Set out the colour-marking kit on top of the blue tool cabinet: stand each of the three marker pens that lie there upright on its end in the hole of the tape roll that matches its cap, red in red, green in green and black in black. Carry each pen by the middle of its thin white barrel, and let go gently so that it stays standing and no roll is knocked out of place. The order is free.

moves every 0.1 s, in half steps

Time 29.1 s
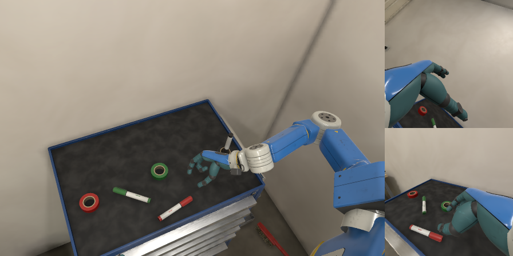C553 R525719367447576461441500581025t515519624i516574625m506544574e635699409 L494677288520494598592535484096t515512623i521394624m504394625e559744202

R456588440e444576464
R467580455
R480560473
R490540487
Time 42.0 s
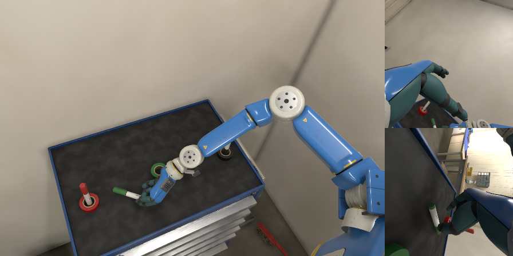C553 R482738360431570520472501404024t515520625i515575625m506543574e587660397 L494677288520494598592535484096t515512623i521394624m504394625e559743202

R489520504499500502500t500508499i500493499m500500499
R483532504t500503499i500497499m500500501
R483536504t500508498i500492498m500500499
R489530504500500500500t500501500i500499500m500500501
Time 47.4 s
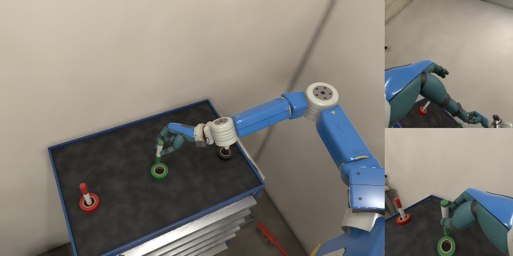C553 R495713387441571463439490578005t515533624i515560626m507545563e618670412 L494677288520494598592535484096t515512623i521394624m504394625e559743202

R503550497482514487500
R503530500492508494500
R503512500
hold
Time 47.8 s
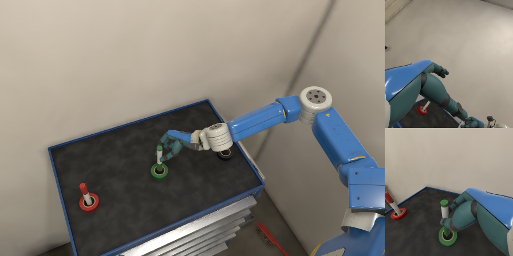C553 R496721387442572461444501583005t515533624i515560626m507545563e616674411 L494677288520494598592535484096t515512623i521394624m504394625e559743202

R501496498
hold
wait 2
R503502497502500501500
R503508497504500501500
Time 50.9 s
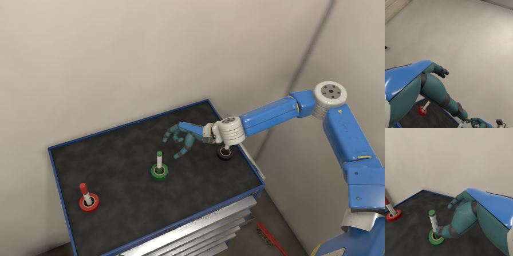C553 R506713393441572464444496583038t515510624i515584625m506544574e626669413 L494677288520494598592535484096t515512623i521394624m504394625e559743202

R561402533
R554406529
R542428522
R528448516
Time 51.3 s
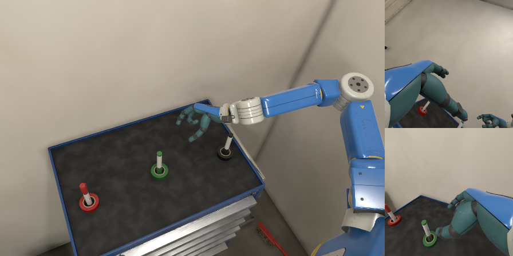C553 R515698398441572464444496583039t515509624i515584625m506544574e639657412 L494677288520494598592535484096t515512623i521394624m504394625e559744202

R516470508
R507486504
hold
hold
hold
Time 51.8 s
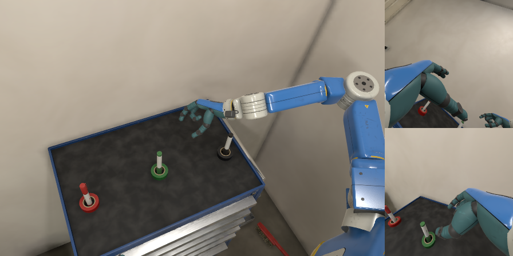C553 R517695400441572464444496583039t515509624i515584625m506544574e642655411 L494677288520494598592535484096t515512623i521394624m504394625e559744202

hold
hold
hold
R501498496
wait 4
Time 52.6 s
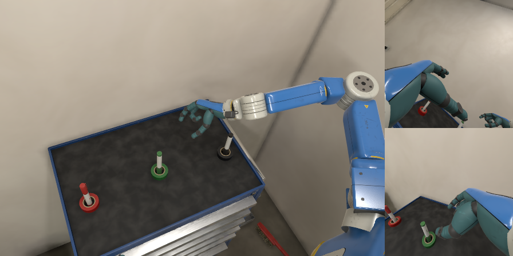C553 R517695400441572464444496583039t515509624i515584625m506544574e642656411 L494677288520494598592535484096t515512623i521394624m504394625e559744202

hold
hold
hold
hold
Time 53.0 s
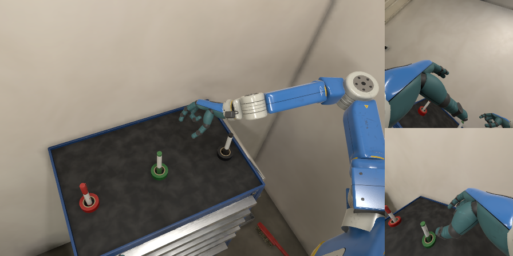C553 R517695400441572464444496583039t515509624i515584625m506544574e642656411 L494677288520494598592535484096t515512623i521394624m504394625e559744202

done
